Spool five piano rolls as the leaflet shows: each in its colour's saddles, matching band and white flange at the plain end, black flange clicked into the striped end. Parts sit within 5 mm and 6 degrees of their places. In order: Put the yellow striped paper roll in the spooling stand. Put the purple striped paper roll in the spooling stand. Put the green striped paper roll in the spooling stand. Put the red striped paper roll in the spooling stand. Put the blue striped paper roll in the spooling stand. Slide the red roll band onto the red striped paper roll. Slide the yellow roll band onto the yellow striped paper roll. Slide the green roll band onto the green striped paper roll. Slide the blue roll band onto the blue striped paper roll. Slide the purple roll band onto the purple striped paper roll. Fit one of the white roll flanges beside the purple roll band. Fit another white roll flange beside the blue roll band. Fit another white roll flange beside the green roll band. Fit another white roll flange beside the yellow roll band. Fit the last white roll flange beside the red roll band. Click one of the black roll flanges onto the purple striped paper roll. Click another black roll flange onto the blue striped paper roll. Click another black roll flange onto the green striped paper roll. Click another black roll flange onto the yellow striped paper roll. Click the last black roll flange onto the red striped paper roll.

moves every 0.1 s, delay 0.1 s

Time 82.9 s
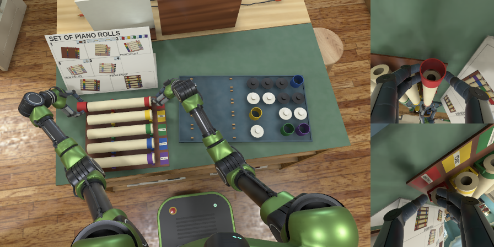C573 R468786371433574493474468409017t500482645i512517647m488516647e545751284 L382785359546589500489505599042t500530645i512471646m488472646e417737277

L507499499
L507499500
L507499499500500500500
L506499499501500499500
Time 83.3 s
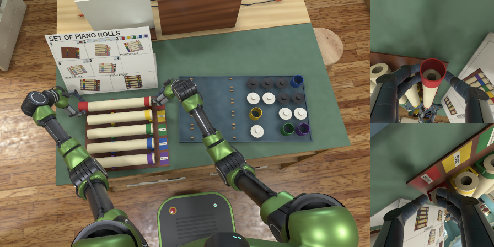C573 R468786371433574493474468409017t500482645i512517647m488516647e545751284 L384785359544590500489506599042t500530645i512471646m488472646e418738276

L505499499501500498500
L503500499501500497500
L502500499500500497500
L502499499500500496500
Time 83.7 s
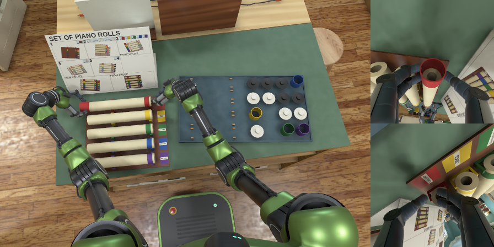C573 R468786371433574493474468409017t500482645i512517647m488516647e545751284 L385785359546589501489505599042t500530645i512471646m488472646e418739276

L502499499500500496500
L503500499501500496500
L503500499501500496500
L503500499501500496500
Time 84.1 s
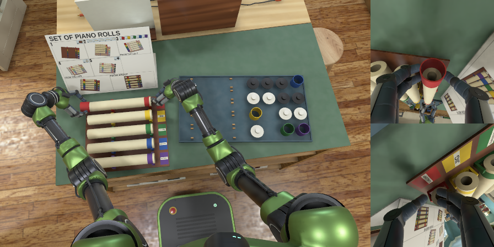C573 R468786371433574493474468409017t500482645i512517647m488516647e545751284 L385786359550587501489505599042t500530645i512471646m488472646e417738276

L503500499500500496500
L503499499500500496500
L503500499501500496500
L503500499501500496500
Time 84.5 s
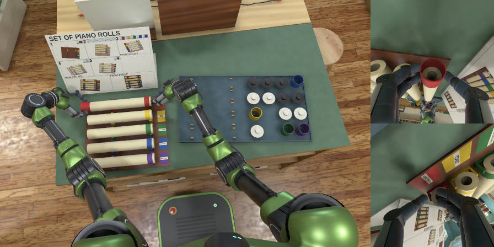C573 R468786371433574493474468409017t500482645i512517647m488516647e545751284 L386786359554584501489505599042t500530645i512471646m488472646e416737277

hold
hold
hold
hold
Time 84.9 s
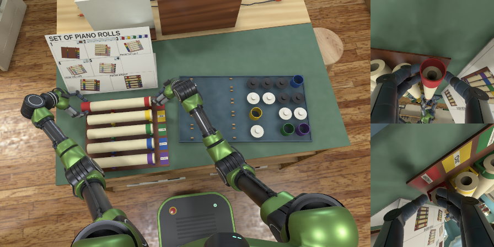C573 R468786371433574493474468409017t500482645i512517647m488516647e545751284 L386786359556583502490505599042t500530645i512471646m488472646e416736277

L506498499
L510498500m500506500
L512499500t500490498i500510498
L512499500t500493498i500507498m500504499
Lt500498499i500503499m500502499
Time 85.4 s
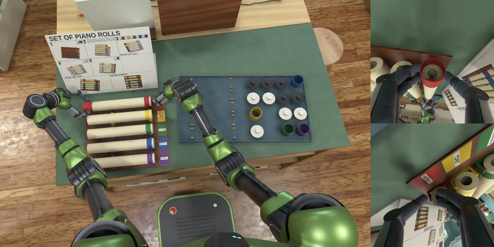C573 R468786371433574493474468409017t500482645i512517647m488516647e545751284 L389786359556583502490505599042t500530645i512471646m488472647e417738276

Lt500501500i500499500m500499499
Lt500502500i500498500m500498500
Li500498500m500498500
Lt500501500
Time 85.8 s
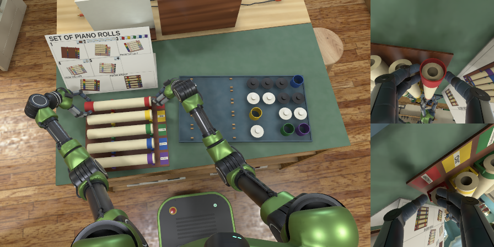C573 R468786371433574493474468409017t500482645i512517647m488516647e545751284 L390786360556583502490505599046t500532645i512469646m488470646e418738276

L502498499500500501500m500499500
L503497499500500505500
L505496499500501510500
L508495500500501519500
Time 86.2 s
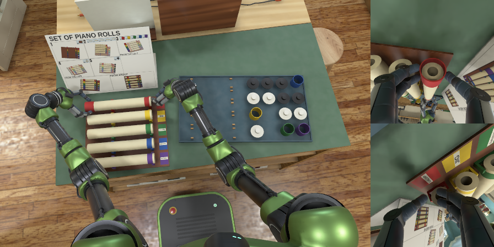C573 R468786371433574493474468409017t500482645i512517647m488516647e545751284 L390786360553585502490505599047t500533645i512468646m488469646e420740275

L510494500500501527500
L511494500500501530500m500499500
L510495500500501529500
L508496499500500523500
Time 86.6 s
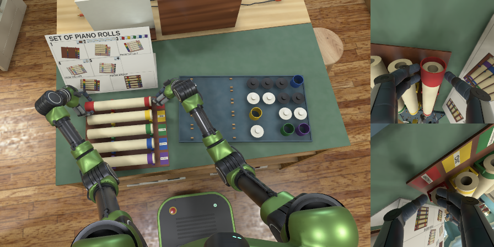C573 R469786371433574493474468409017t500482645i512517647m488516647e545751284 L392785360529596501490502599048t500533645i512468646m488469646e427746273

L506498499500500517500t500496500i500504500m500503500
Lt500497500i500502500m500502500
Lt500494499i500504500m500504500
L502499499t500491498i500506499m500507499
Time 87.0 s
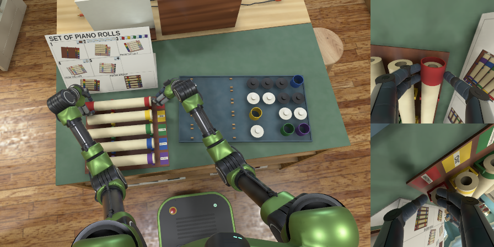C573 R468786371433574493474468409017t500482645i512517647m488516647e545751284 L393785360512599501490500599044t500531645i512470646m488470646e434750271

L503499499500500501500
L509499500i500508499m500507499
L517499501t500493499i500508499m500507499
L525500501t500494499i500507499m500506499
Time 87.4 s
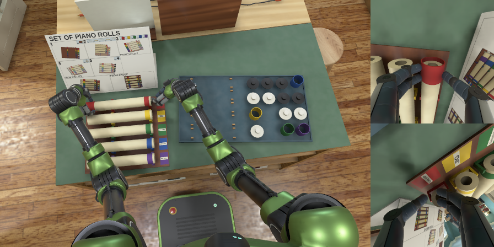C573 R468786371433574493474468409017t500482645i512517647m488516647e545751284 L394785360511599501490500599038t500527645i512472646m488473646e434750270

L530499502t500495499i500505499m500504499
L528499502t500496500i500503500m500503500
L523500501t500498500i500502500m500502500
L515500500m500501500
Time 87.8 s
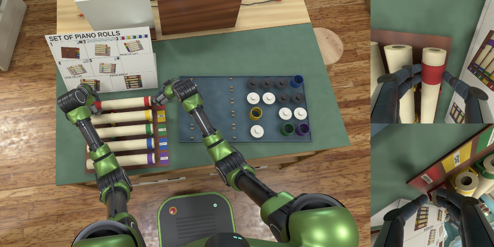C573 R469786371433574493474468409017t500482645i512517647m488516647e545751284 L403784361510599501490500599038t500528645i512472647m488473646e438752269

Lt500499500i500501500
Lm500501500
Lt500499500
hold
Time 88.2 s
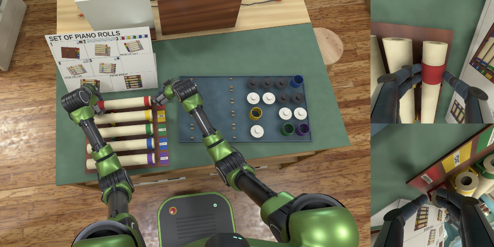C573 R468786371433574493474468409017t500482645i512517647m488516647e545751284 L405784361510599501489500599039t500529645i512472647m488473646e440753269

Lt500499500m500501500
hold
Lt500499500m500501500
Li500500499m500500499
Lt500499500m500500499
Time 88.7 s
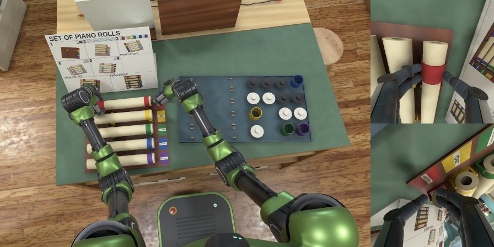C573 R468786371433574493474468409017t500482645i512517647m488516647e545751285 L405784361510599501489500599040t500529646i512472647m488472646e440753269

Lm500500501
Lt500498499i500502500m500502500
Lt500494499i500505500m500505500
L502500499m500506499
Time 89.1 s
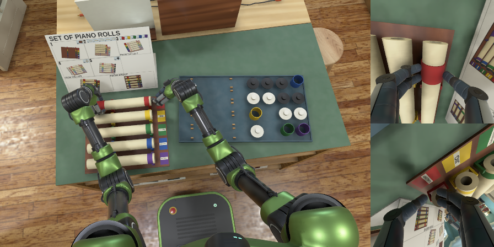C573 R469786371433574493474468409017t500482645i512517647m488516647e545751284 L405784361510599501490500599040t500529645i512471646m488472647e440753269

L503500500t500496499i500504499m500504499
Lt500499500i500501500m500501500
Lt500501500i500498500m500498500
Lt500503500i500497500m500497500
Lt500503500i500497500m500497500
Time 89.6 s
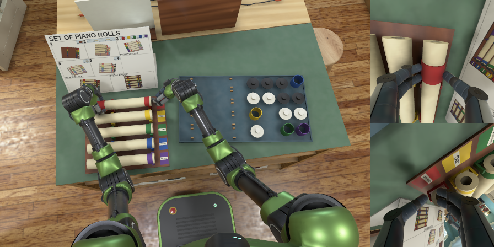C573 R468786371433574493474468409017t500482645i512517647m488516647e545751284 L406784361510599501490500599040t500529645i512472646m488472647e440753269

hold
R502498499 L500497499
R508493499 L499487498t500501500m500499500
R516486500 L500474499501501500500t500504500i500497500m500495500
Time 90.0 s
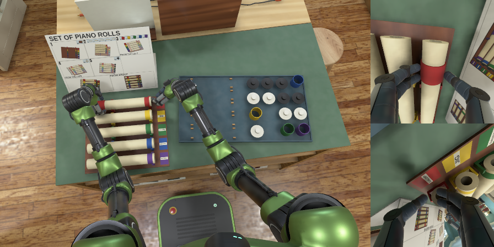C573 R469786371433574493474468409017t500482645i512517647m488516647e545751284 L406785361511599501490500599045t500532645i512469646m488469647e440753269

R524469504499501500500 L507458503502505498500t500506500i500495500m500494500
R533456507497503501500 L519448508504511497500t500505500m500495500
R549456514493506503500 L540451513507520494500
R565467519490509504500 L561462516510527493500
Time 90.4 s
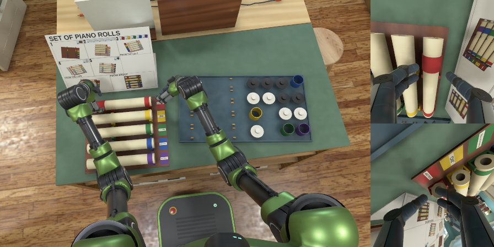C573 R475779372433574493473467409017t500482645i512517647m488516647e548751285 L407774362512599502494498600054t500536645i512465646m488465647e439751272

R577477521489511505500 L577474516511531492500
R583484521489512506500 L586482514512532492500
R585488519490512507500 L589488509512532493500
R586491517490513507500 L590493505512532494500
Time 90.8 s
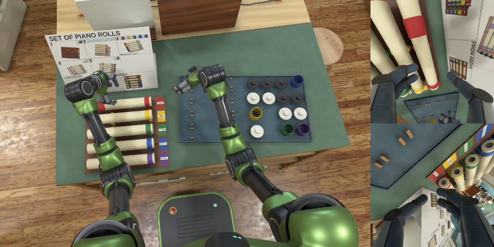C573 R496770378429570493465456417017t500482645i512517647m488516647e556751289 L429764368521597508524487596056t500537645i512464646m488464647e442751274

R587492514491513507500 L591497501513532495500
R588494512492514507500 L592500498513532497500
R588494511494514508500 L592502495514533498500
R588494509496514508500 L592503493515534500500
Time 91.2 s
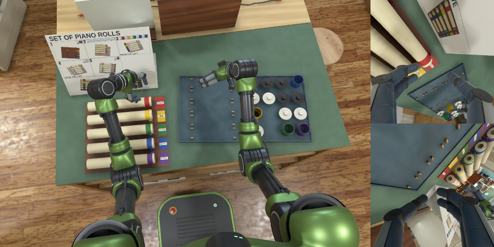C573 R527767384422562498457444429017t500482645i512517647m488516647e570751291 L461763369530595513558471576056t500537645i512464646m488464647e453753273

R587494508497515507500 L591505491517535502500
R585494507498515507500 L591505490519536503500
R578494505499514506500 L591506489522537505500
R568495503499513505500 L590506488524537505500
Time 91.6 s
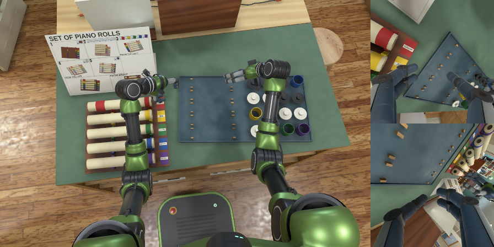C573 R551765387418556508452439437017t500482645i512517647m488516647e578752291 L486764368533593517580463547056t500537645i512464646m488464647e459755271

R552496501500510504500 L590505488527538505500
R536497500500507503500 L590504489529538505500
R521497499 L590503489531538504500
L589503488532537503500
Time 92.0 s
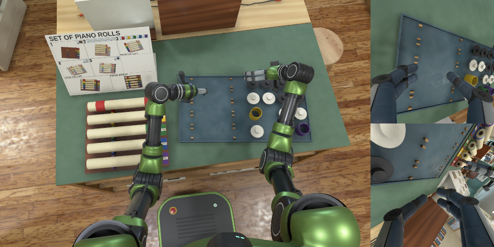C573 R570764389416552518448435444017t500482645i512517647m488516647e586751290 L516766365536589528593463500056t500537645i512464646m488464647e468756269

L588504487533536502500
R500499499 L588505485532535500500
L587508482532533499500
L585510479531531497500
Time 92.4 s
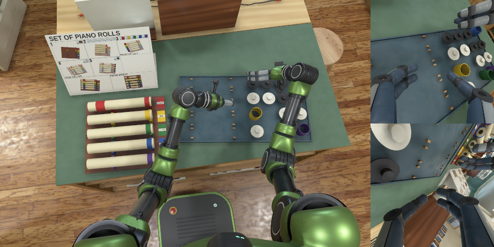C573 R573764389416551519448435445017t500482645i512517647m488516647e587751290 L544768362547578541584475452056t500537645i512464646m488464647e477755269

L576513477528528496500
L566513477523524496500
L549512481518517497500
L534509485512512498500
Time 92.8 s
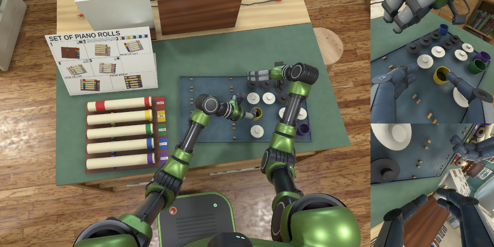C573 R573764389416551519448435445017t500482645i512517647m488516647e587751290 L572772355565561546561494421056t500537645i512464646m488464647e486754268

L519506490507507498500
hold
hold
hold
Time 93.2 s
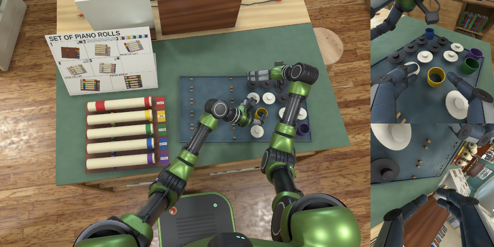C573 R573764389416551519448435445017t500482645i512517647m488516647e587751290 L579773352569556545555500416056t500537645i512464646m488464647e487753267

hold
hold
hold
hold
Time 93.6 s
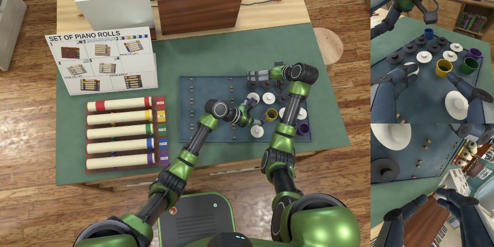C573 R573764389416551519448435445017t500482645i512517647m488516647e587751290 L579774352570556545555500416056t500537645i512464646m488464647e487753267

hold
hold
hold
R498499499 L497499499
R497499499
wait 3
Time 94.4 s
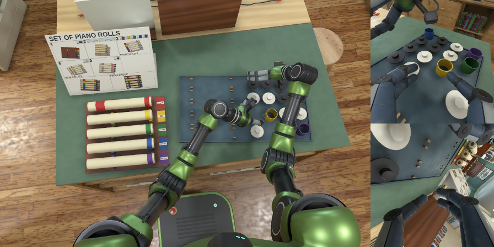C573 R572764389416551519448435445017t500482645i512517647m488516647e587751290 L579774352570556545555500416056t500537645i512464646m488464647e487754267

hold
R507496497501503501500 L508493498500502501500
R517494495501507502500 L519488497501503501500
R531490492502512503500 L535489497
R542487489502515504500 L545496497502499500500
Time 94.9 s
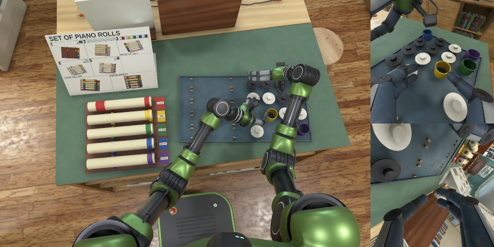C573 R575763388417550523446435446017t500482645i512517647m488516647e587752289 L582772351570556544553500415056t500537645i512464646m488464647e488753268

R545486487503517505500 L542503495501498499500
R542486487503516505500 L531508495500498499500
R533489489502513504500 L517507495
R523491492502509503500 L507504497
